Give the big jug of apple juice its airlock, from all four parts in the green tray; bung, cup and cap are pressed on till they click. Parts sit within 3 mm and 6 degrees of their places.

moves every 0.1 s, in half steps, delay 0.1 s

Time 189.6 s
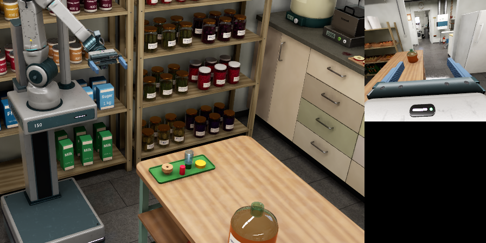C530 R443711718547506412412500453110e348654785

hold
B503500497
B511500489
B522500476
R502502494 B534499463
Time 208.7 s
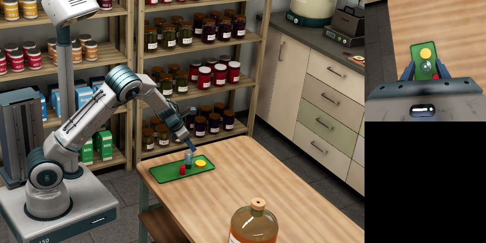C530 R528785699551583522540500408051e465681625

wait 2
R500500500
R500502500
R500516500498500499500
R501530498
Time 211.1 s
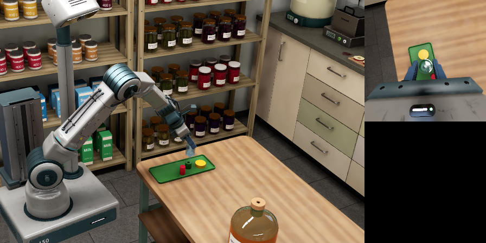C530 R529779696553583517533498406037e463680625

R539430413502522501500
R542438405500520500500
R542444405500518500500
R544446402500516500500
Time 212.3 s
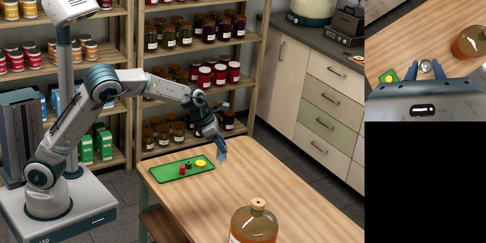C530 R556747637556583499500499400037e453668596

R547466394498514499500
R547468394498516499500
R547472394500518500500
R547478394501518498500
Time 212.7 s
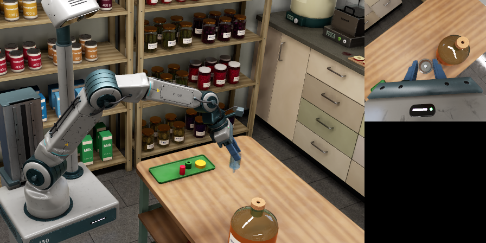C530 R567739614555583492488499401037e455670587

R547484391501518498500
R545488390500520500500
R544496394500522500500
R541504402500522500500
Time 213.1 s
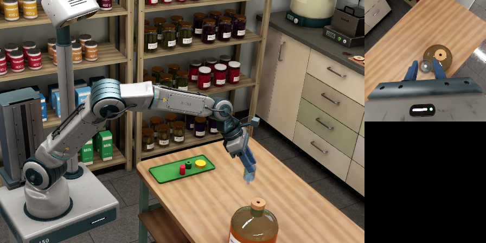C530 R575737594554583486476500403037e458673582

R533510425500518500500
R521510449500514500500
R510506475
hold
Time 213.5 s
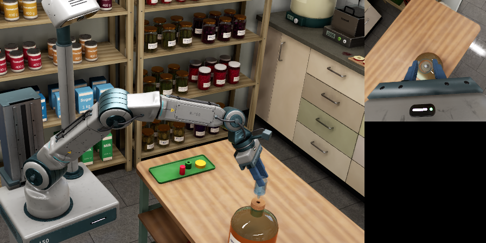C530 R581739580552583480465500406037e464679578

hold
hold
hold
R500510500
R498520499
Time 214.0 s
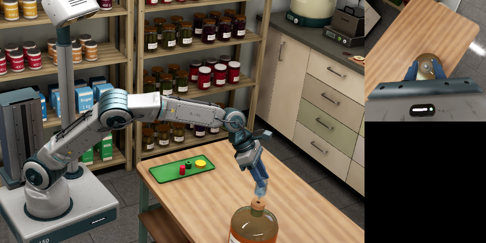C530 R581739580552583480465500406037e464679578

R498530499
R498530499
R500528500
R500524500
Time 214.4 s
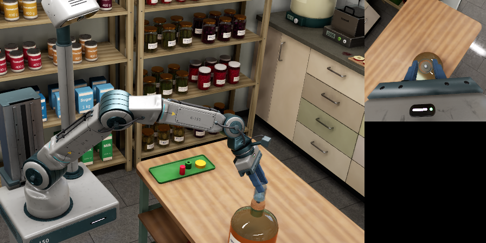C530 R581744580552583480465500406037e465679578

R500516500
R500508500500500500510
R500502500500500500509
hold
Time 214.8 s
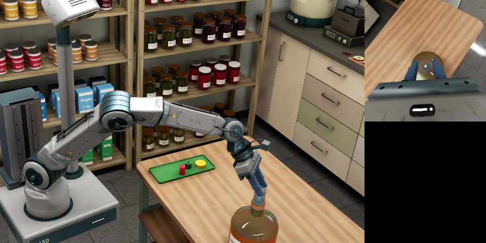C530 R581747580552583480465500406037e466680578

hold
hold
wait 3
R500490500
R499482502
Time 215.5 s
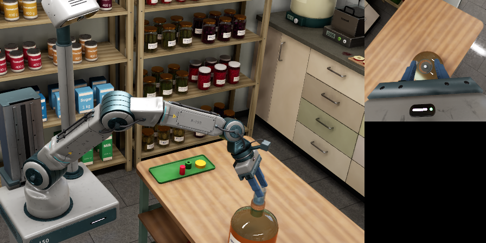C530 R581747580552583480465500406046e466680578

R499480502
R499484502
R500490500
R500494500
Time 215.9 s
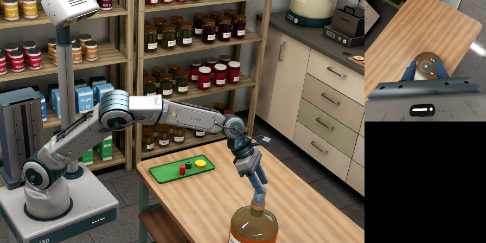C530 R581744580552583480465500406046e465680578

hold
hold
R500500500500500500479
hold
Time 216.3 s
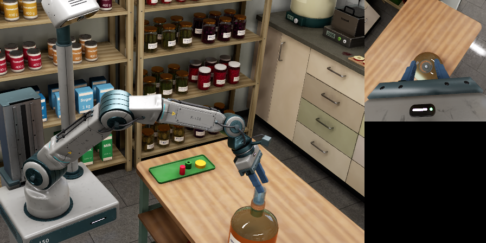C530 R581743580552583480465500407046e465679578

hold
hold
hold
R500510500
R500520500
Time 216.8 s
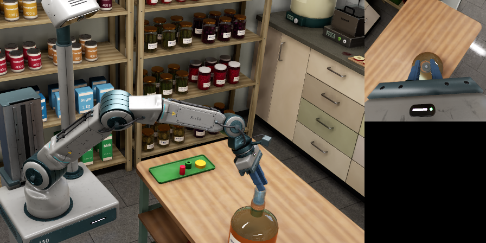C530 R581743580552583480465500407025e465680578

R500530500502500501500
R500538497502500504500
R501546498
R502554497501500508500
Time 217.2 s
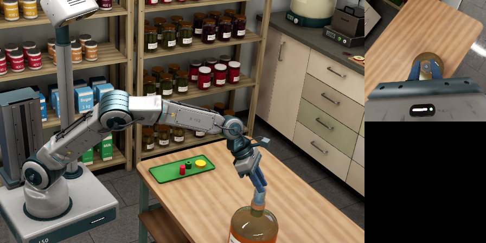C530 R581745580553583481465501406024e466680578

R504556498
hold
hold
R501518498503500507500
R500488500502500504500
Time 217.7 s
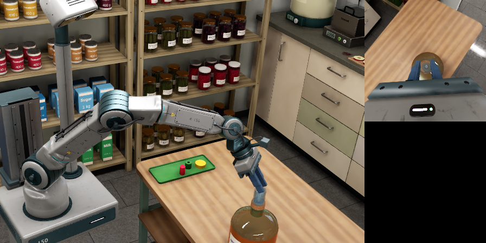C530 R581745580553582480465500406024e466680578

R495476507502494501500
R489474519500486500500
R474490548500480500500
R462506576502476501500
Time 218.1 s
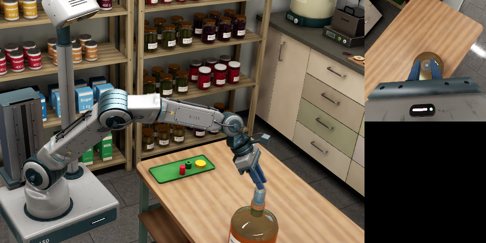C530 R580742582553583482469500405025e464678578

R450520597502478501500
R446526599499482502500
R445534600499484502500
R446536599500486500511
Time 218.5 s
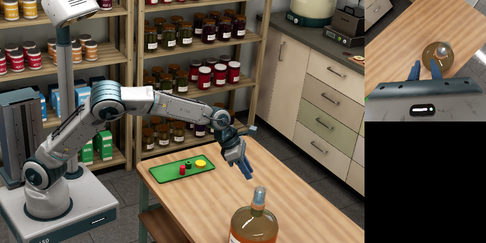C530 R571745599554583490483500401025e458673581

R445538596502488501500
R447538597502488501500
R447542597500488503500
R447542597499488502500
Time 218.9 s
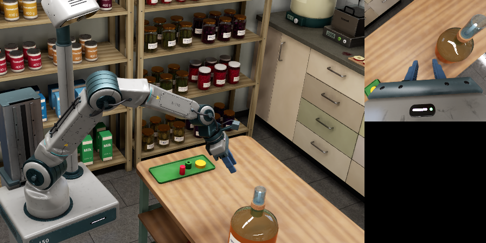C530 R560753619555584496492500400036e454669588

R446544594500486500500
R448544595500486500500
R448546593500484500500
R448548593499484502500e505504549
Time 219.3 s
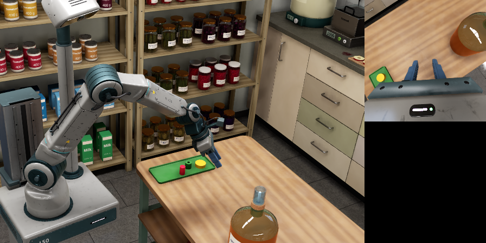C530 R549761638555584501502500400036e453668597

R448552593500484503500
R450552592502484501500
R450556589500482500500
R450560589500482500500
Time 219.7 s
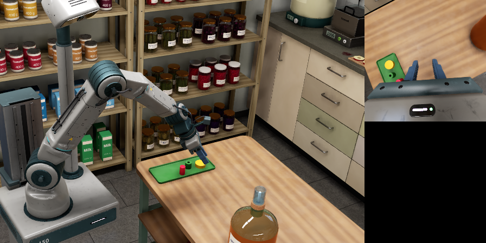C530 R539771657554584507513500401036e455669606

R451562588500482500500
R453566584500482503500
R455566578500480503500
R461564570500482500500
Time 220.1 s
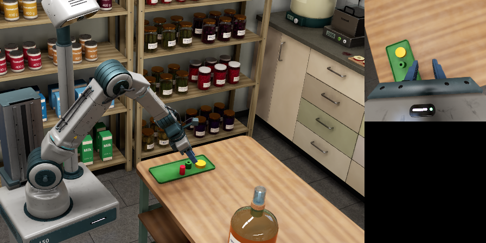C530 R529784675552584513526499403036e458674618

R469550554500484500500
R479536537500490500500
R490518518502494501500
hold
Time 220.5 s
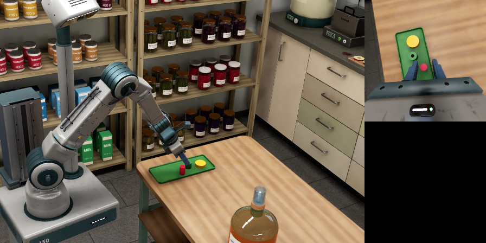C530 R523795686550585519536499407036e462679626

hold
hold
hold
R498512499
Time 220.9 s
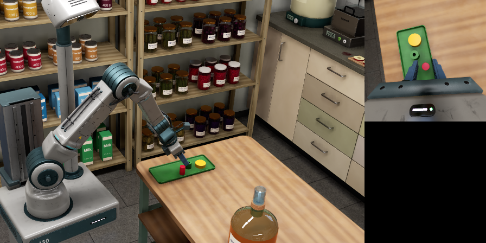C530 R522796687549585520537500407036e462680627

R498524499
R497530500
R500524500
R501514498
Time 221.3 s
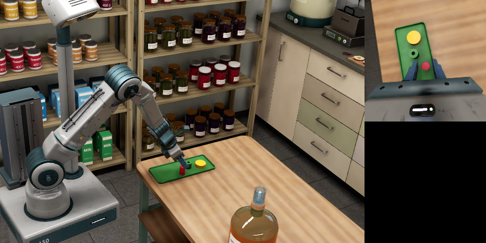C530 R522800687549585520537500407036e464682628

R501506498
hold
hold
R498500499500500500479
hold
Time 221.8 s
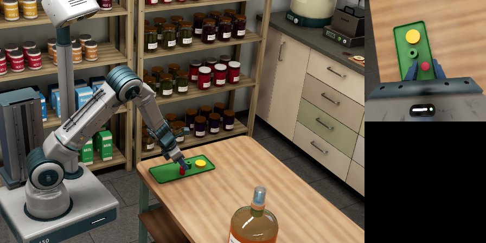C530 R522801687550585520537500407036e465683629

R500500500
hold
hold
R500500500500500500492
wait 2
R500482500500504500500
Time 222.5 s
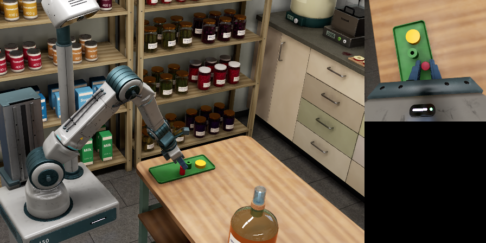C530 R522801687549585520537500407022e465683629

R502462494500508500500
R512438476498514499500
R524426456498522499500
R535422436500524500500
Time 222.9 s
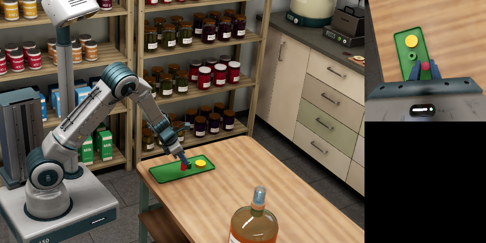C530 R524793684551584516530499405022e462679627

R539426427500522500500
R543430420500518500500
R546432420500516500500
R548436417500514500500
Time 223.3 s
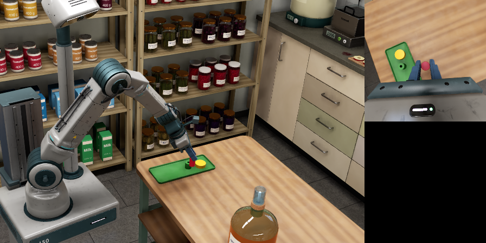C530 R532778669553585508516500401022e456672616

R547438416500512500500
R545442414500512500500
R548442414500512500500
R548444414500510500500
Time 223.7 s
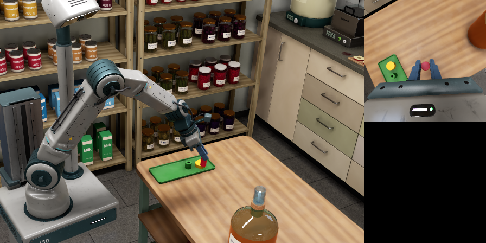C530 R541766652553585504507500400022e453668605

R549444412500510500500
R549446412501510498500
R549446412500510500500
R549448412498510499500
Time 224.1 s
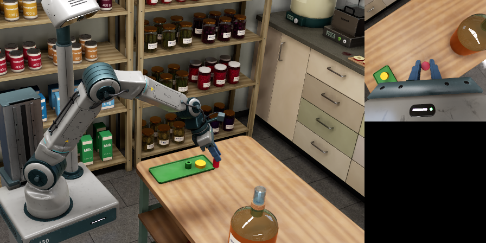C530 R551754635553585500500500400022e451667596

R548450409498512499500
R548452409500512500500
R550452408500514500500
R551454406500514500500
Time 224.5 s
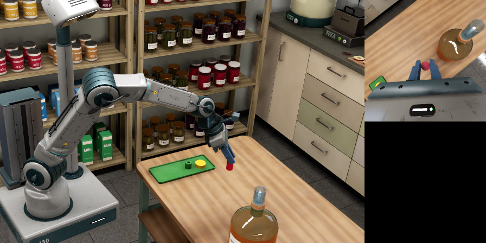C530 R561744617553585495492500400022e452668589

R550458408501514498500
R551462406501516498500
R552466405498518499500
R551476406498522499500
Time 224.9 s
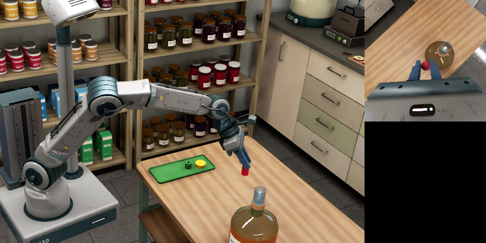C530 R572736598552585490481501402022e456671582

R546488413500522500500
R534502434500520500500
R522508454498516499500
R511508481
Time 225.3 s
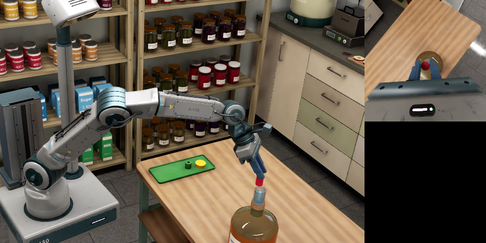C530 R580734582550585483467500406022e463678579

R503502492
hold
hold
hold
R497512500
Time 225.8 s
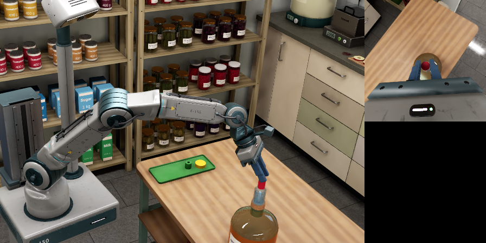C530 R581735580550584481465500406022e465679579

R498526499
R498538499
R500538500
R499532502
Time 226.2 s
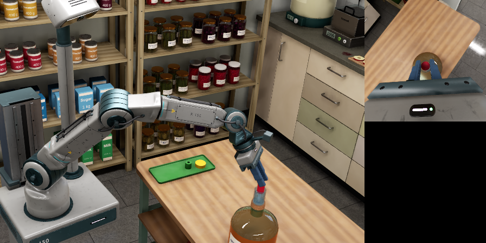C530 R581740580550584481465500406022e465679579

R500522500
R498514499
hold
hold
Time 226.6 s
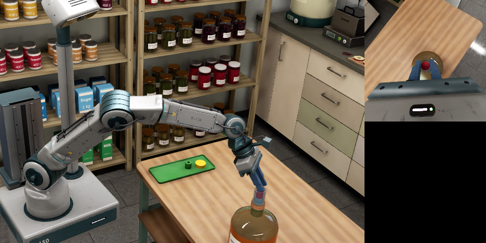C530 R581745580550584481465500406022e466680579

hold
hold
R500498500500502500510
hold
hold
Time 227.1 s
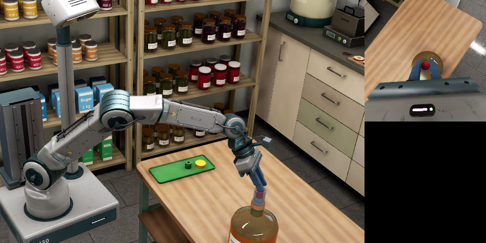C530 R581744580550584480464500407032e466680579

hold
hold
hold
hold
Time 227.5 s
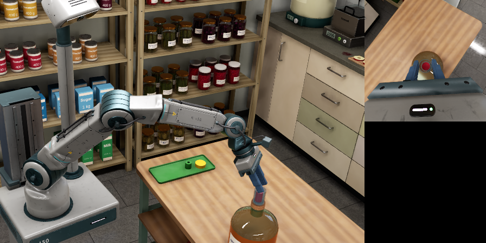C530 R581744580550584480464500407032e466680579

hold
hold
hold
hold
R497494508500492500500
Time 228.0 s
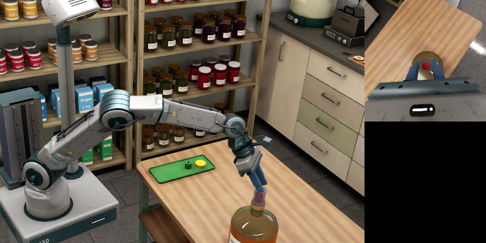C530 R581744580550584480464500407032e466680579

R494488523500486500500
R483490552501480498500
R475500585501478498500
R468512605501480498500
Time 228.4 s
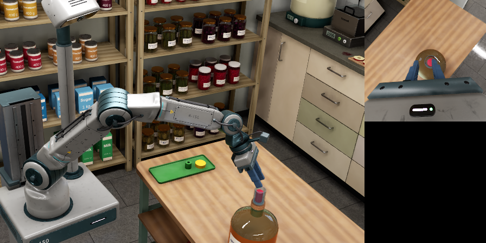C530 R579743587552584486474500403032e464678579

R468520609500484500500
R464526607500486500500
R464528607500488500526
R464530607501488498500
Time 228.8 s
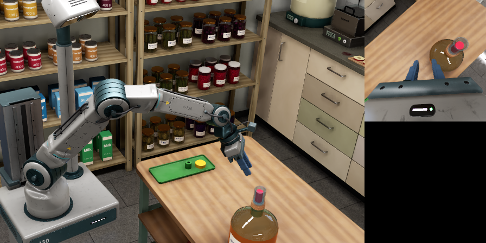C530 R572747609554584492485500401032e461674585

R467532606500488500500
R467534604500488500500
R467534604500486500500
R467538604501484498500
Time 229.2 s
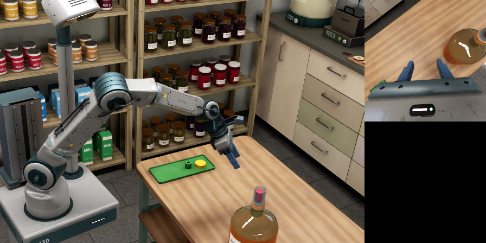C530 R565754630555584497494500400058e460673593

R467542604501482498500
R468546602500482500500
R467548599498484499500
R469550598498484499500
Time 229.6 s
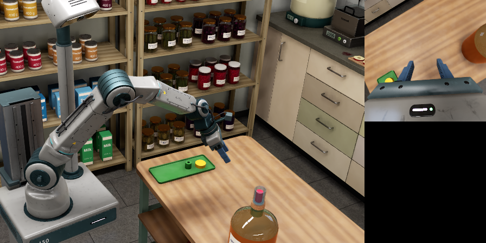C530 R558763651555583503506500400058e462674601

R467554596501484498500
R469556593501484498500
R469560593501482498500
R470562591500482500500
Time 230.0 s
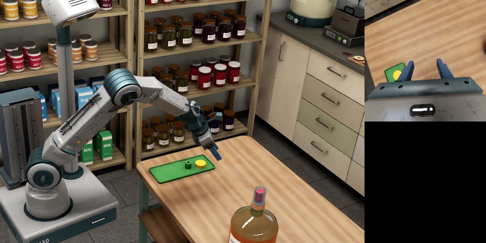C530 R552774670556582510517500401058e465678612

R469566590500484500500
R471568587501484498500e515536566
R472570585501484498500e514538568
R474570579501484498500
